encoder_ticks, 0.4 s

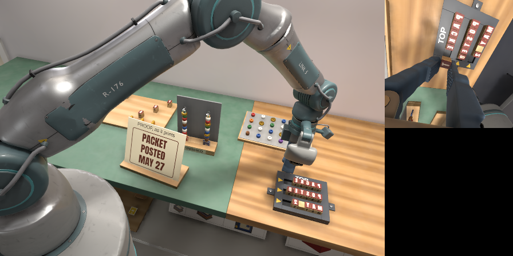R joints 64 56 78 -6 51 -132, 291 -582 80, -12 5 -99, -95 29 13, 19. Torso joints 294. Base. Camera -249 -298 686, 76 0 -65, 2 -100 2
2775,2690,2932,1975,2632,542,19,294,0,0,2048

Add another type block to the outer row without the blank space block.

2783,2712,2933,1968,2609,540,15,294,0,0,2048
